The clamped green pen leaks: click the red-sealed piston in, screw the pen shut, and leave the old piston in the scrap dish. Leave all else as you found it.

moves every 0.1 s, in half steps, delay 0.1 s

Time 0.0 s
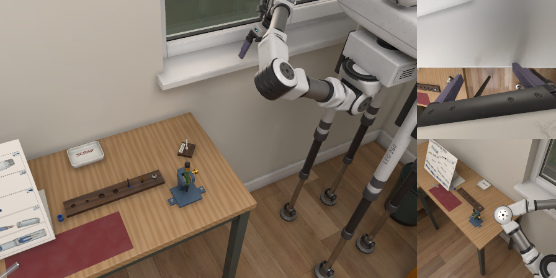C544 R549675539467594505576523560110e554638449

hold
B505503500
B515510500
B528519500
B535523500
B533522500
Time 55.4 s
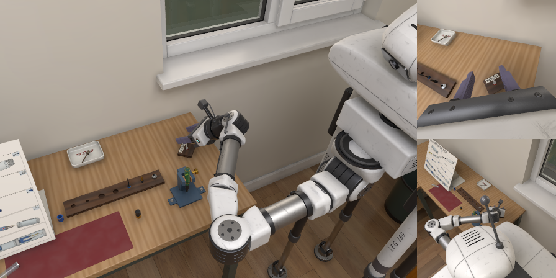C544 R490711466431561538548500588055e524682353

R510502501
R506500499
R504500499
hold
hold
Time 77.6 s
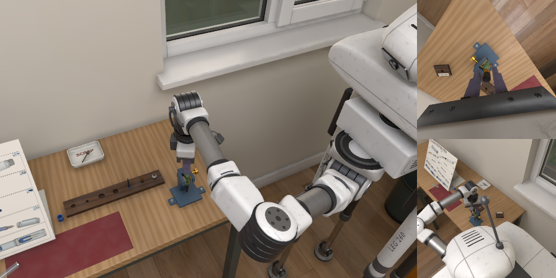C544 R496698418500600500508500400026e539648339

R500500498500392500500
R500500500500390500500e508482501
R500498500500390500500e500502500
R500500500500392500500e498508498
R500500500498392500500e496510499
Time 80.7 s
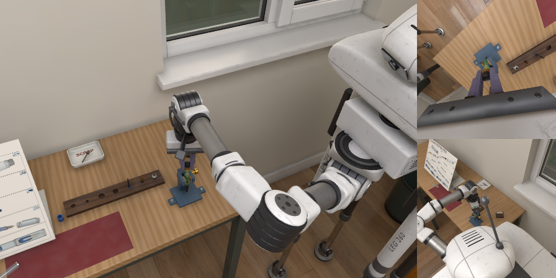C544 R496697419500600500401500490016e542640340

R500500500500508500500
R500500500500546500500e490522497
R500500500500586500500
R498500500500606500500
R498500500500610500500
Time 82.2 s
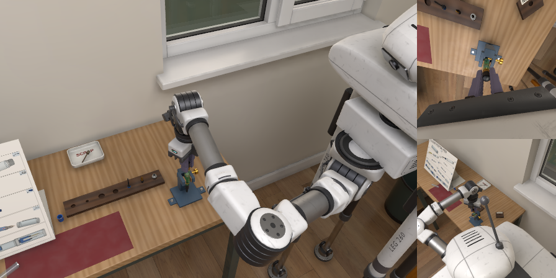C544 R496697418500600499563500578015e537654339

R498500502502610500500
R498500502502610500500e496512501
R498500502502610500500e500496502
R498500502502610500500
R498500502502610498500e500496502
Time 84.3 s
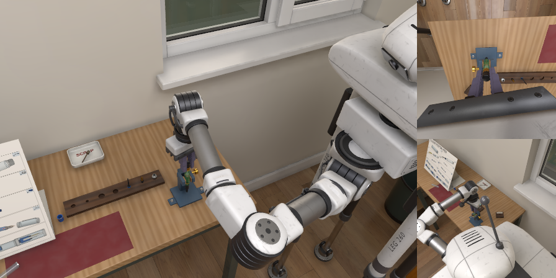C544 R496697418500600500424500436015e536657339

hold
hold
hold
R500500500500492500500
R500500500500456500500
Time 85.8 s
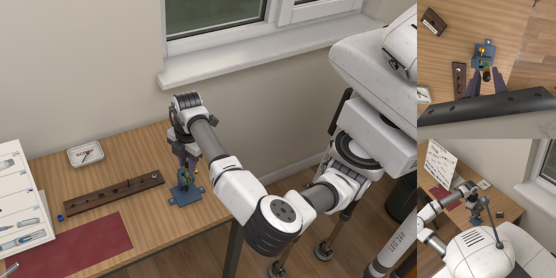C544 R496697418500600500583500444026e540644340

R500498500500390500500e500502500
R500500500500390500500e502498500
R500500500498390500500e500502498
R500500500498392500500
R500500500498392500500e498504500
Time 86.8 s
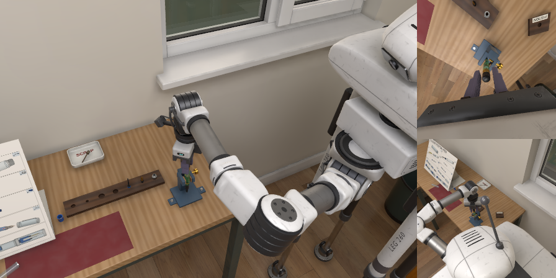C544 R496697419500600500514500599026e541643340

R500500500498390500500e500496502
R500500500498390500500e498500502
R500500500500390500500
R500500500500390500500e500504498
R500500500498390500500e500502498
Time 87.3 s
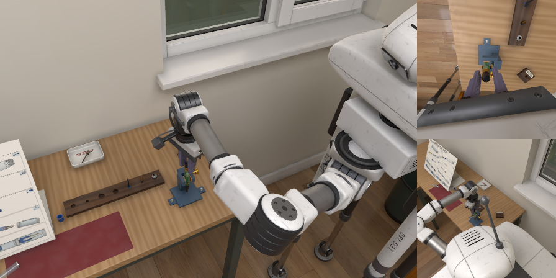C544 R496697418500600500423500564026e541643340

R500502500500390500500
R500500500500398500500
R500498500500434500500
hold
hold
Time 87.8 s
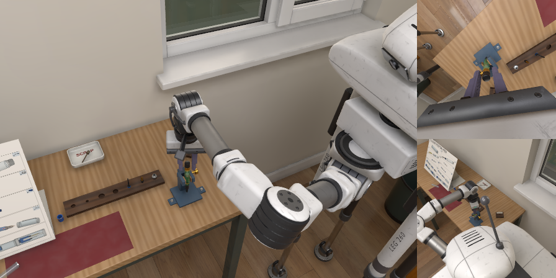C544 R496697419500600500401500489026e542638341

hold
R502500500500500500474
hold
hold
hold
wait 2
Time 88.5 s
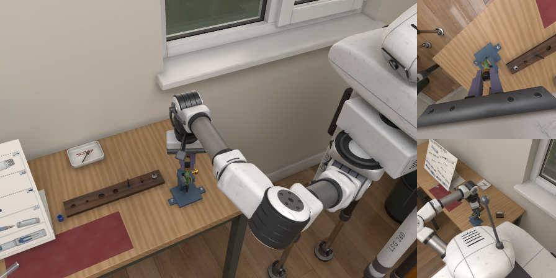C544 R496697418500600500401500489016e543638341

R500500500500508500500
R500500500500546500500
R500500500500586500500e485538494
R498500500500604500500
R498500500500608500500
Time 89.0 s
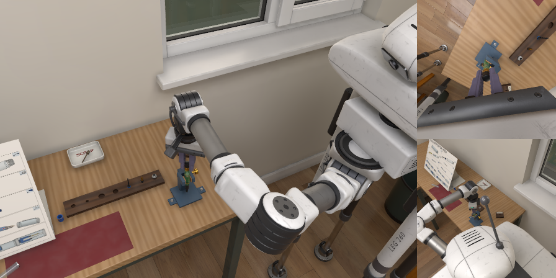C544 R496697418500600500408500540015e540644340

R498500500500610500500
R498500500502610500500
R498500500502610500500e486540500
R498500500500610500500
R498500502502610500500e494516501
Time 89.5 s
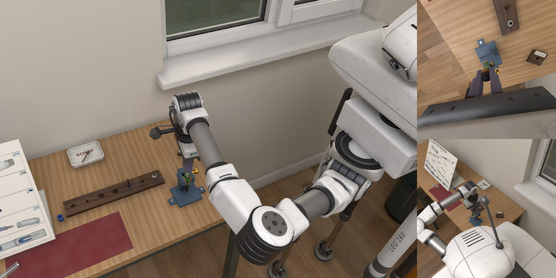C544 R496697418500600500476500597015e538652339

R498500502502610500500e500500500
R498500502502610500500
R498500502502610500500e500500500
R498500502502610500500e502494500
R498500502502608500500
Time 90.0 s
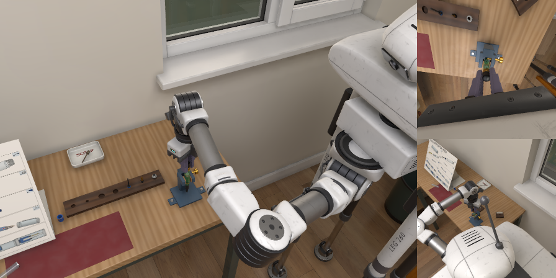C544 R496697418500600500570500572015e537654339

R498500502502608500500e500496502
R498500502502610500500
R498500502502610500500e496512501
R498500502502610498500e500494502
R498500502502610498500
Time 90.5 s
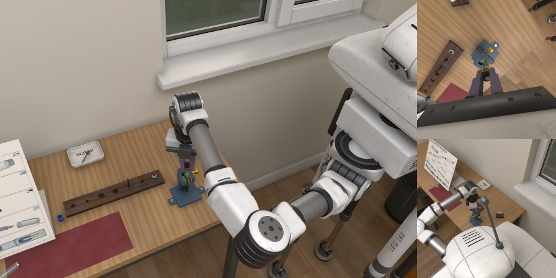C544 R496697418500600500598500479015e537655339

R498500502500610500500e498504500
R498500502500610500500e500492502
R500500502502610500500
R500500502502610500500e498506500
R500500502500610500500e502490502
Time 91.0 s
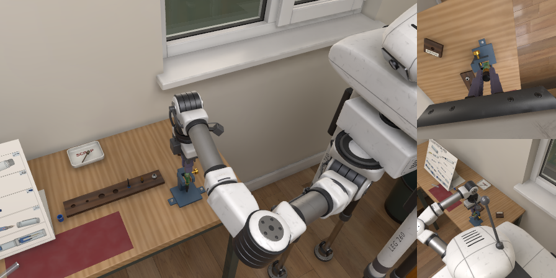C544 R496697418500600500534500406015e537655339

R500500502500610500500
R500500502500610498500
R500500502502610498500
R500500502502602500500
R500500502500564500500
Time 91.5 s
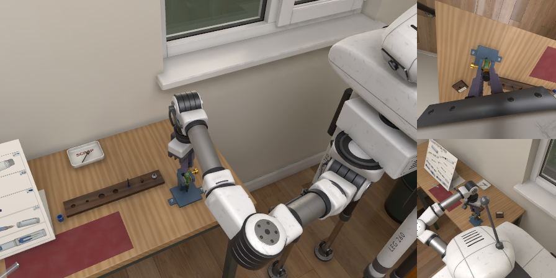C544 R496697418500600500432500427015e535659340

R500500502500524500500
hold
hold
R500500500502500500511
hold
hold
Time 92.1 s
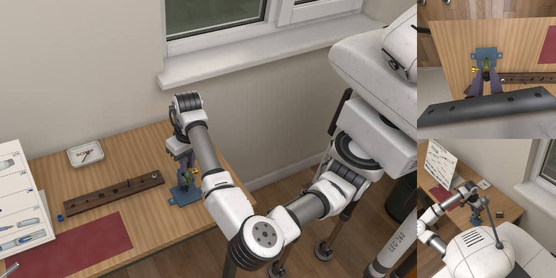C544 R496697418500600500424500435015e535660340

hold
hold
hold
R500500500500492500500
R500500500500460500500
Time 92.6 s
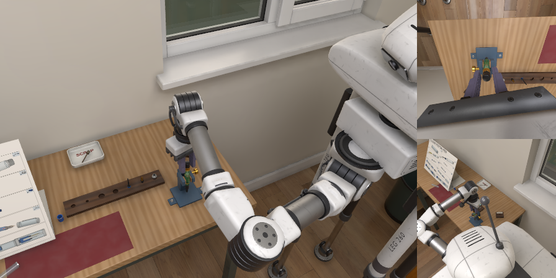C544 R496697418500600500424500435026e535660340

R500500500498424500500
R500500500498406500500
R500500500500402500500e510466499
R500500500500402500500
R500500500500402500500
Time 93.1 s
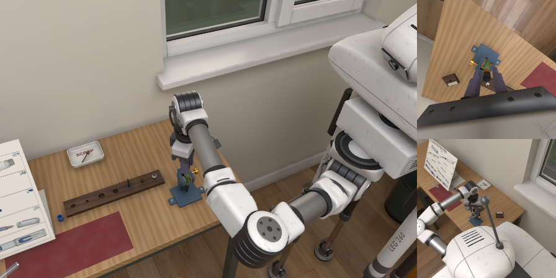C544 R496698418500600500479500402026e537655339

R500500500500402500500
R500500500500402500500
R500500500500402500500
R500500500500402500500
R500500500500402500500
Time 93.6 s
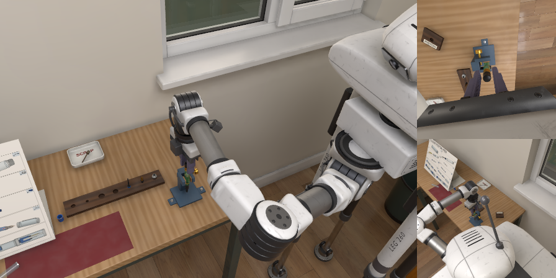C544 R496698419500600500564500423026e539647340

R500500500500404500500e502494502
R500500500498404500500
R500500500500408500500e500500500
R500498500500442500500
R500500500500480500500
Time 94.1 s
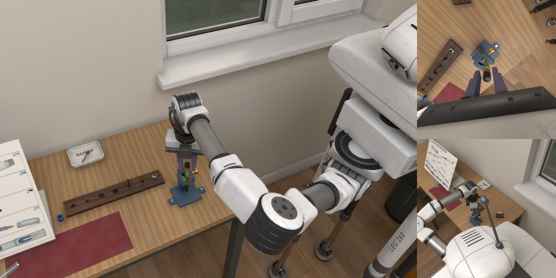C544 R496697419500600500600500501026e541643340

hold
R500500500500500500500
R500500500500500500474
hold
hold
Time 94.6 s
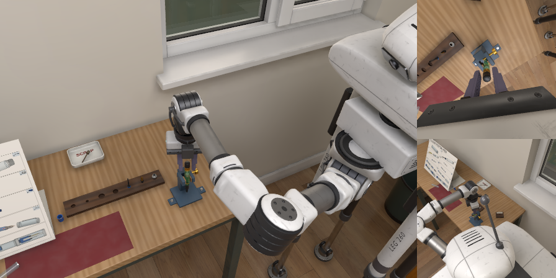C544 R496697418500600500599500510026e541643340

hold
hold
hold
R500500500500506500500
R500500500500534500500
R500500500500566500500
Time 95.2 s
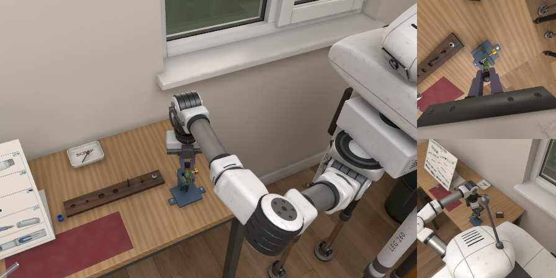C544 R496697418500600500600500509016e541643340

R498500500500582500500
R498500500502586500500
R498500500502586500500
R498500500500586500500
R498500500500586500500
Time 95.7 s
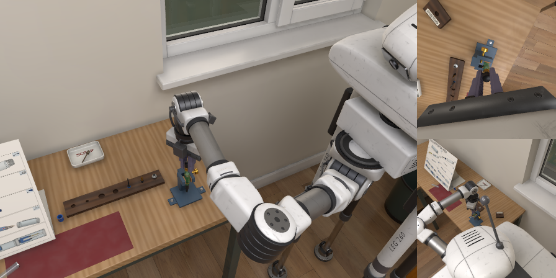C544 R496697418500600500581500442016e538650339

R498500500502586500500
R498500500502584500500e496514501
R498500500500584500500e502494500
R498500500500586500500
R498500502502586500500
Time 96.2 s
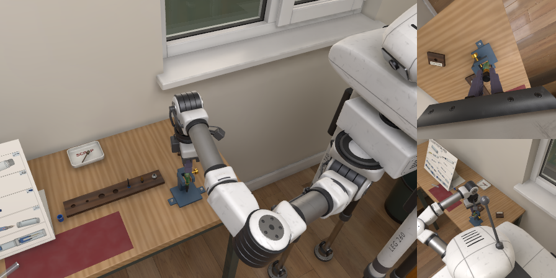C544 R496698418500600500516500401016e537654339

R498500502502586500500e500494502
R498500502500586500500e504482501
R500500502500586500500
R500500500502582500500
R500500500500554500500
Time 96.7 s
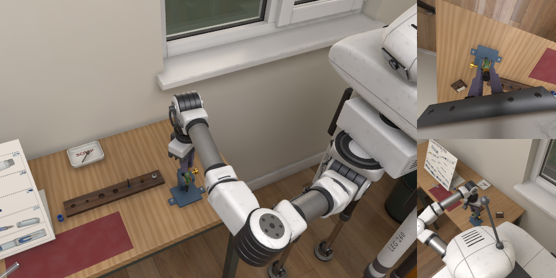C544 R496698418500600500442500419016e537654339

hold
hold
hold
R500500500500500500525
hold
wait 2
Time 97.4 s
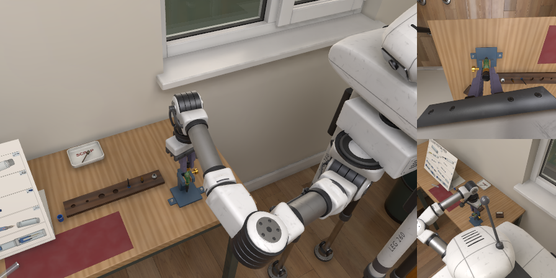C544 R496698418500600500424500435015e536656339

hold
hold
R500492500
R500478500
R502458500
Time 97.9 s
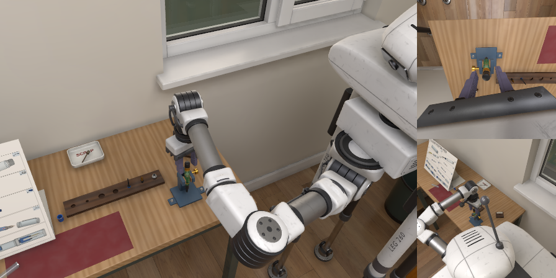C544 R496696418500600500424500435040e536656339

R504436499
R520424495
R543428492
R551446489
R543468490
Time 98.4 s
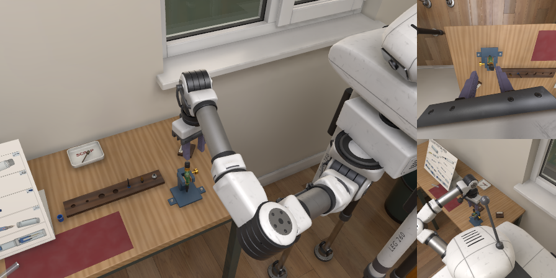C544 R504678417500600500424500435040e540647339

R526484495
hold
R502500500
hold
hold
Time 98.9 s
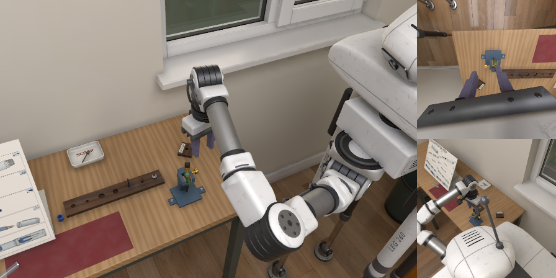C544 R507676416500600500424500435040e541646338

hold
hold
hold
hold
hold
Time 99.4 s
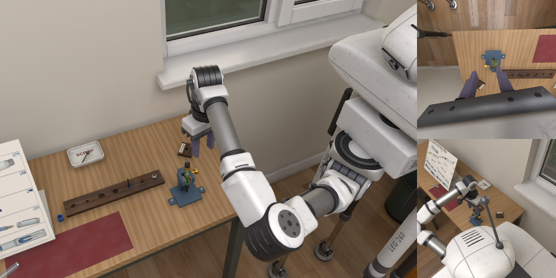C544 R507676416500600500424500435040e541646338

done
